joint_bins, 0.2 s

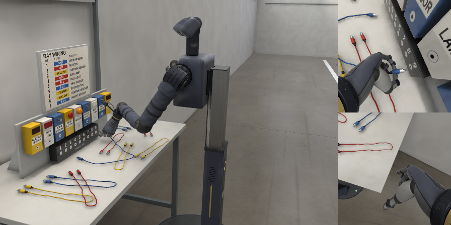R joints -37 67 43 110 80 -93 17, 314 -490 208, -50 21 -84, 84 -11 -53, 72, tips 15 -12 123, 15 106 124, 6 43 74, -10 40 67, -22 39 60. L joints 31 -1 -44 73 -10 -87 149, 605 27 39, 55 -35 -75, -1 -91 42, 2, tips 18 -34 106, 22 -58 108, 6 -45 63, -10 -44 56, -22 -42 51. Torso joints 830. Base. Camera -435 1806 803, 31 -91 -29, -95 -33 2

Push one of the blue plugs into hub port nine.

128 128 128 128 128 128 128 190 128 128 128 128 128 128 128 128 128 128 128 128 128 128 128 133 129 123 121 133 132 132 0 129 125 126 129 131 126 128 128 128 128 128 128 128 128 128 129 128 128 128
